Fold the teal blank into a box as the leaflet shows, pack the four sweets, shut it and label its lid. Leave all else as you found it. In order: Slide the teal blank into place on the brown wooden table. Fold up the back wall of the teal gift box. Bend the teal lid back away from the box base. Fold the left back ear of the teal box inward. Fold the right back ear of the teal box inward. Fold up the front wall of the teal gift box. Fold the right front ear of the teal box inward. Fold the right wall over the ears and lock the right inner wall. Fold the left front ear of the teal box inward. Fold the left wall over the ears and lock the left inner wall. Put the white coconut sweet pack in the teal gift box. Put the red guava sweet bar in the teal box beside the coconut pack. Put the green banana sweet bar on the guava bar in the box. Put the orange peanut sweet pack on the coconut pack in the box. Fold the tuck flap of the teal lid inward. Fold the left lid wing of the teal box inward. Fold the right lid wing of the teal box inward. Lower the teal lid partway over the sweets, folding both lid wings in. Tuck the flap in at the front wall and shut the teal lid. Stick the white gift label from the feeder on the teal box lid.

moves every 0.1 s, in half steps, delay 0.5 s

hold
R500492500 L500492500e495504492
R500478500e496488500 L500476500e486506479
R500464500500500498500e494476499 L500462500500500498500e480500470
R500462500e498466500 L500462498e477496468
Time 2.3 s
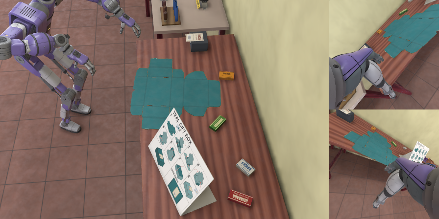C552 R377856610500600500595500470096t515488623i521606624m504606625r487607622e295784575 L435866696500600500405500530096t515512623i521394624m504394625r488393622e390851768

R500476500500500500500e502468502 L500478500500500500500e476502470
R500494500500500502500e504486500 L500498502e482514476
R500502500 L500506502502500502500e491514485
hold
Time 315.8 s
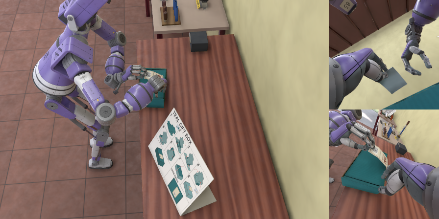C552 R481869573493600502528500596026t515526624i521567626m504568625r487567622e422828505 L462864600599511493489599501000t515459624i521446625m504447625r487448621e415866677

hold
R498500500
hold
hold
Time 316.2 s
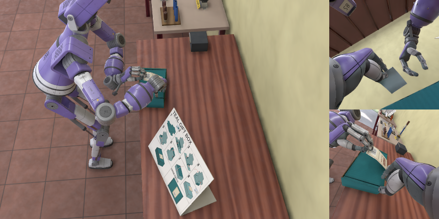C552 R481869573493600502528500596026t515526624i521567626m504568625r487567622e422828505 L461864600599511493489599501000t515459624i521446625m504447625r487448621e415866677

hold
L498518500500504498500
L494534501500506498500
L494538501500506500500
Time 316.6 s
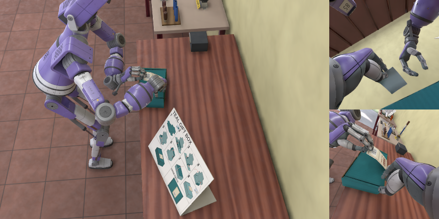C552 R481869573493600502528500596026t515526624i521567626m504568625r487567622e421828505 L462864600599511493489599501000t515459624i521446625m504447625r487448621e415866677

R499500506 L496530500500502504500
R495502534 L500526498501500514500
R488506565 L502522498504500526500
R485508581 L502514502503500532500
R485508583 L498506502503500534500e499498516
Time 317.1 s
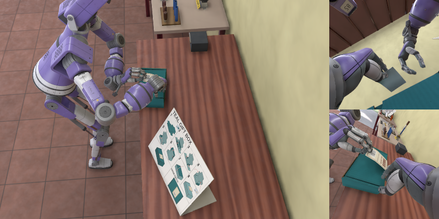C552 R481869573493600502528500596026t515526624i521567626m504568625r487567622e421828505 L461868600599510490490600501000t515459624i521446625m504447625r487448621e414866677

R488510569 L496500500503500534500
R489516555 L496500500505500533500
R488528541 L496500500502500522500
R487540529
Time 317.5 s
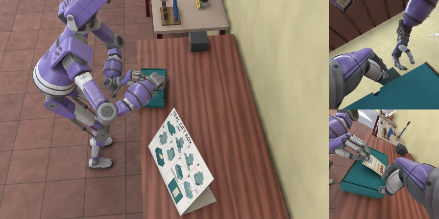C552 R479870582493600502528500596026t515526624i521567626m504568625r487567622e425832510 L461874600597523490477597503000t515459624i521446625m504447625r487448621e412867679

R489542517 L500500500
R492534505e492506499
R496520500
Li500501500m500501500
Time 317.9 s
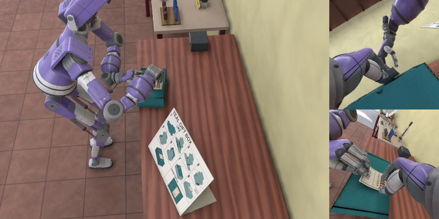C552 R477872597493600502528500596026t515526624i521567626m504568625r487567622e429836516 L460875600588546491455589505000t515459624i521446625m504447625r487448621e411867681

hold
hold
Rm499500501 L500496500t500498500
Rt499500501 L502492500t501500500i500500499m500500499
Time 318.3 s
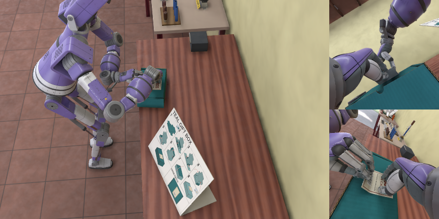C552 R475879600494600502528500596026t515526624i521567626m504567625r487567622e429838517 L460876600588547491453588505000t515461624i521447625m504447625r487448621e411867681

L504490500t500501500i500499500m500499500r500499500
L504492498t500501499i500497500m500497500r500498500
R498512496m500501502 L502492498t500500499i500496500m500497500r500497500
L502492498t500500499i500496500m500496500r500496500
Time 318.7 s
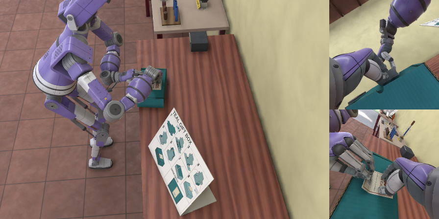C552 R475879600494600502528500596026t515526624i521567626m504567624r487567622e429838517 L460876600588547491453588505000t515461624i521447625m504447625r487448621e411867681

L502492500t500505499i500491500m500490500r500491500
Rt499501500 L502492500t500508499i500490501m500489501r500491500
L502492500t500508499m500491501r500490500
Rt499501499m500502501 Lt500505499r500493501
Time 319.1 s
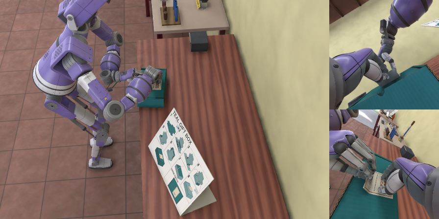C552 R475879600494600502528500596026t515526625i521567626m504567625r487567622e429838517 L460874600588547491453588505005t515466625i521445625m504446625r487447621e412867681

L500498500i500498500
hold
L498498500t500498500
Rm500502502 L496500500t500497500
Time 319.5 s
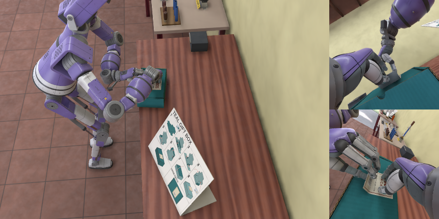C552 R475879600494600503528499596026t515526625i521567626m504567625r487567622e429838517 L461872600588547490453588505024t515474624i521436625m504435625r487438621e412866681

L496500500t500496500
Lt500496500
Rm500503502 L500500500
L498500502
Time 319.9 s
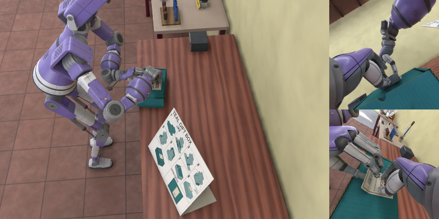C552 R475879600494600503528499596026t515526624i521567626m504567625r487567622e428838517 L461872600588547491453588505031t515479624i521433625m504433625r487432622e412866681

hold
Rt500501500 L498502500
hold
L498500500
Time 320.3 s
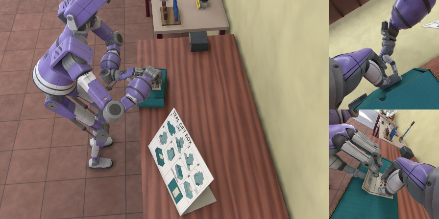C552 R475879600494600503528499596026t515526624i521567626m504567625r487567622e428838517 L460872600588547490453588505027t515475624i521433625m504433625r487432622e412866681

Rm500503503 L498500500
hold
Rm500504503 L498500500
hold
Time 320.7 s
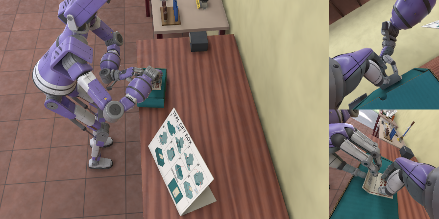C552 R475879600495600503528499596026t515526624i521567626m504567625r487567622e428838517 L460872600588547490453588505026t515474624i521433625m504433625r487432622e411867681

Rt500499500 L498500500
hold
Rm500505502
hold
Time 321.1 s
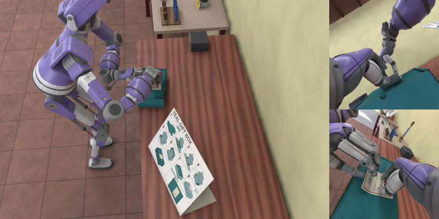C552 R475879600495600503528499596025t515527624i521567626m504566625r487567622e428838517 L459872600588547491453588505026t515474624i521433625m504433625r487432622e411867681

hold
Rm500505503 L480502500e498504500
Rm500505503 L456506500500500498500e486510497
L434512496501496494500e469520485
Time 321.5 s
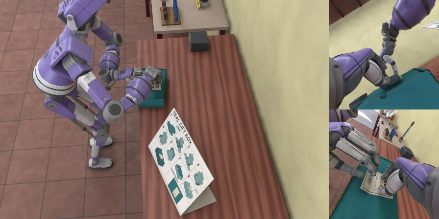C552 R475879600495600503528499596026t515526624i521567626m504567625r487567622e428838517 L459872600588547491453588505026t515474624i521433625m504433625r487432622e411867681

Rm500506503 L426520492499494490500e448530477
L439526491499496490500e441530483
L464536495501498494500e455520490
L490562497e475510490
L504584498e485508485
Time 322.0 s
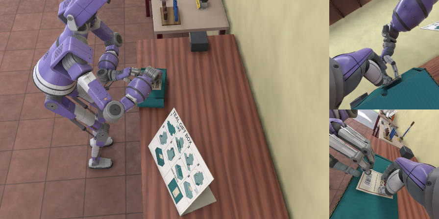C552 R475879600495600503528499596026t515526624i521567626m504567625r487567622e428838517 L452872600588546491454589505026t515473624i521433625m504433625r487432622e408869680

Rm499506503 L514572499500500500500
R494512497 L520540500
R478512500 L516516499
R458514500
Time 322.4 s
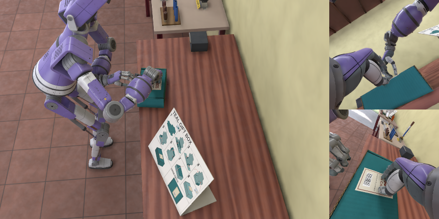C552 R475879600495600503528499596026t515526624i521567626m504567625r487567622e428838516 L442879599591541493460591503026t515473624i521433625m504433625r487432622e399873677

R446514503 L502500500
R444514503m501505503
R444514503
R448508502 L500502500
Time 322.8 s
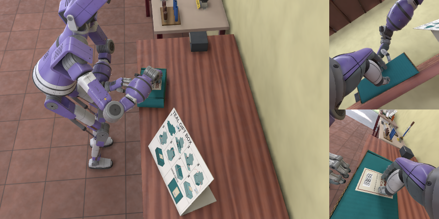C552 R474879600495600503528499596026t515526624i521567626m503567625r487567622e428838516 L444891598591540493460592503026t515473624i521433625m504433625r487432622e398874675

R466478499m501503502 L502510500
R491448493 L504516498e486504495
R512440481498502502500m501498499 L516512497e484504497
R517456465498504504500m500496498 L526506498
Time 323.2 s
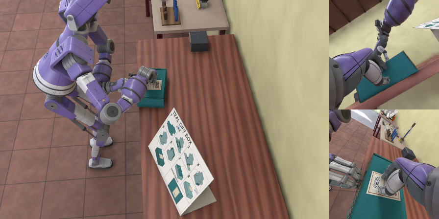C552 R465879601495600503528498596027t515526624i521567626m503569626r487567622e423839513 L445891598591540493460591503026t515473624i521433625m504433625r487432622e398874675

R527468440498506504500 L534502499
R537474419496510504500 L530500499
R540476407496512506500m500499499 L494500505
R540474403496512506500 L456498518500498502500
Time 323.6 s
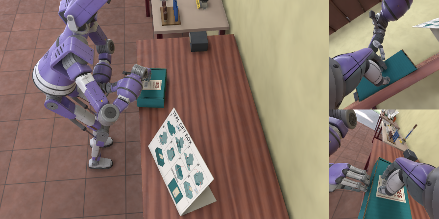C552 R460872600494600502528500596029t515526624i521567626m504572628r487567622e424835511 L446894598591541493460591503026t515473624i521433625m504433625r487432622e396875674

R540474405496512506500 L451492536500496504500
R538476413496510504500 L471484552500494504500
R523486444 L486476571499492508500e491486563
R508496481498502502500 L491470588499490510500e491478578
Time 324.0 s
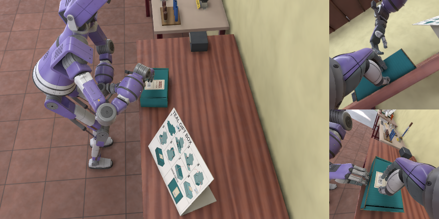C552 R466866587492600500534503594027t515526624i521567626m504568626r487567622e419827504 L451894598591540493460592503025t515473624i521433625m504433625r487432622e397874675

R500500498 L490466597501490510500e489472583
R500500502 L490468591501490508500e485470577
L493480556
L498494520500496502500
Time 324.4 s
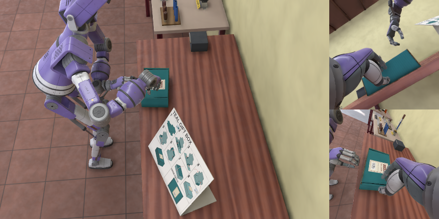C552 R473861569488599499540506591026t515526624i521567626m504568625r487567622e416822500 L444892605590543495457590502026t515473624i521433625m504433625r487432622e393874681

hold
hold
R513512533502496498500
R527522564504490496500e547532538
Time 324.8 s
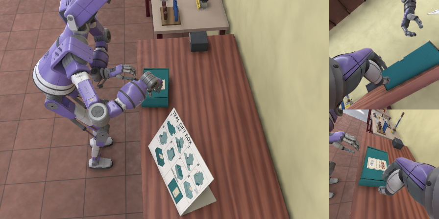C552 R474860567488599498541507591026t515526624i521567626m504568625r487567622e415821499 L441885626587550502450587499026t515473624i521433625m504433625r487432622e390868700

R533528581504486496500e558538551
R533528579503488494500e554536553
R532528577503488494500e549534556
R530526577504488494500e547530558
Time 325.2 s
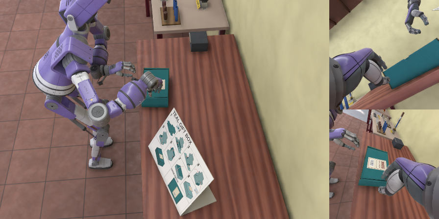C552 R474860566488599498541507591026t515526624i521567626m504568625r487567622e415821499 L441885627586550503450586498026t515473624i521433625m504433625r487432622e390868700

R526528568504488496500
R523532560504490496500
R516538544
R508546529500498498500
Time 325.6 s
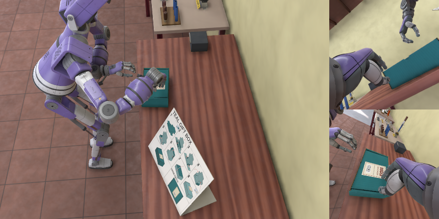C552 R481866584491600500532503595026t515526624i521567626m504568625r487567622e429831512 L441885627586550503450586498026t515473624i521433625m504433625r487432622e390868699

R501540512
R500528502
R500516500
R500504498
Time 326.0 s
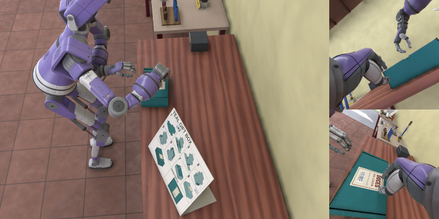C552 R487872598493600502525500597026t515526624i521567626m504568625r487567622e435836522 L441885627586550503450587498026t515473624i521433625m504433625r487432622e390868699

R498476496
R499446492m499501501
R495440484500502502500
R488454471498504502500
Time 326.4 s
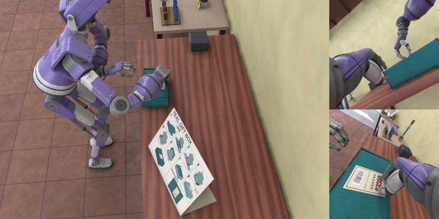C552 R487879600494600502524500597026t515526624i521567625m504567624r487567622e435838524 L441885627587550503450587498026t515473624i521433625m504433625r487432622e390868699

R480462448498508504500
R476464430498510504500m501500500
R471464417496510506500
R469464415496510506500
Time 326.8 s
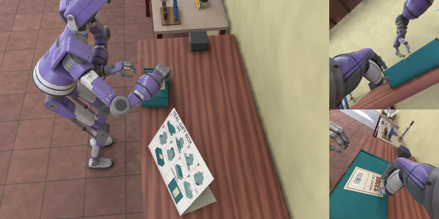C552 R487874600494600502524500597027t515526624i521567626m504568625r487567622e436836523 L441885627586550503450586498026t515473624i521433625m504433625r487432622e390868699

R471466419496510506500
R472468423496510506500e452456450
R482480452
hold
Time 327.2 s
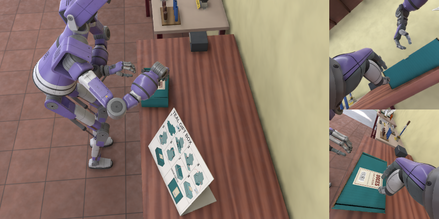C552 R484865590492600500529502596027t515526624i521567626m504568625r487567622e432831515 L441885627586550503450587498026t515473624i521433625m504433625r487432622e390868700

hold
R502500500500502500500
hold
hold
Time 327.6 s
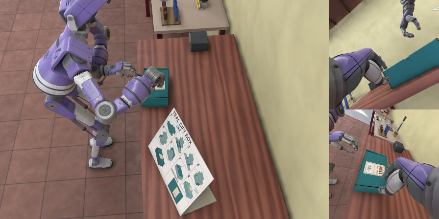C552 R476857570488599498537506593027t515526624i521567626m504568625r487567622e420822502 L441885627587550503450587498026t515473624i521433625m504433625r487432622e390868700

hold
hold
hold
hold
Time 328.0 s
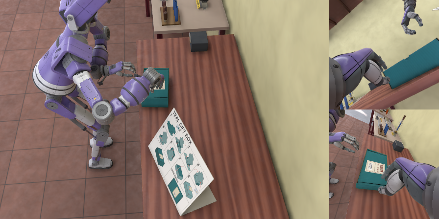C552 R476856570488599498538507592027t515526624i521567626m504568625r487567622e420822502 L441885627586550503450587498026t515473624i521433625m504433625r487432622e390868699

hold
hold
hold
hold
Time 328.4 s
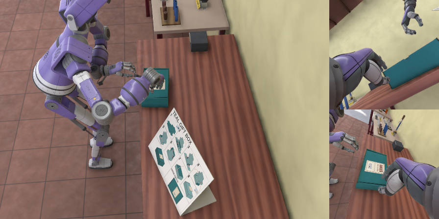C552 R476856570488599498538507592027t515526624i521567626m504568625r487567622e420822502 L441885627586550503450587498026t515473624i521433625m504433625r487432622e390868699

hold
hold
hold
hold
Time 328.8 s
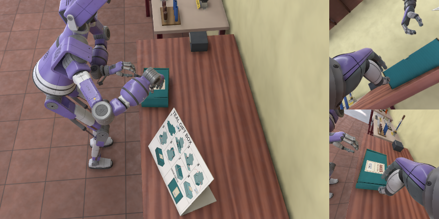C552 R476856570488599498538507592027t515526624i521567626m504568625r487567622e420822502 L441885627586550503450587498026t515473624i521433625m504433625r487432622e390868699

done
